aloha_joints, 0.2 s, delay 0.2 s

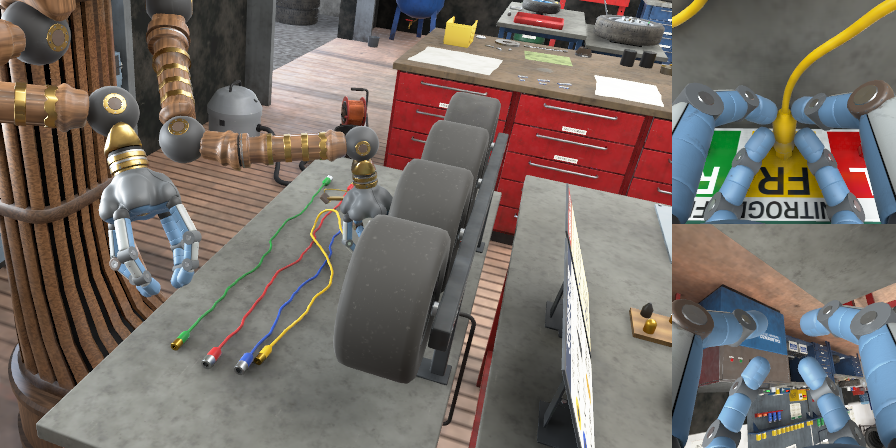R joints 95 93 -97 136 48 -74 45, 570 -556 262, 53 -34 -78, 85 16 50, 47, tips 0 -33 179, 33 0 179, 0 34 179, -33 0 179. L joints -60 57 79 88 -51 -86 -67, 766 57 43, 23 0 -97, -70 70 -16, 26, tips 0 23 174, 22 0 173, 3 -23 175, -24 3 175. Torso joints 323. Base. Camera 1043 -1259 829, -24 85 -47, 94 33 10
[-1.047, 0.999, 1.387, 1.542, -0.895, -1.497, -1.169, 0.13, 0.000, 0.023, 0.174, 0.022, 0.000, 0.173, 0.003, -0.023, 0.175, -0.024, 0.003, 0.175, 1.667, 1.620, -1.697, 2.370, 0.836, -1.291, 0.779, 0.24, 0.000, -0.033, 0.179, 0.033, 0.000, 0.179, 0.000, 0.034, 0.179, -0.033, 0.000, 0.179, 0.323, 0.000, 0.000, 0.000]

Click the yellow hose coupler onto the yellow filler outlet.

[-1.151, 0.990, 1.396, 1.727, -0.882, -1.549, -1.188, 0.17, 0.000, 0.028, 0.176, 0.028, 0.000, 0.176, 0.001, -0.029, 0.176, -0.029, 0.002, 0.176, 1.606, 1.533, -1.738, 2.363, 0.751, -1.340, 0.890, 0.24, 0.000, -0.034, 0.178, 0.034, 0.000, 0.179, 0.000, 0.033, 0.179, -0.034, 0.000, 0.179, 0.324, 0.000, 0.000, 0.000]
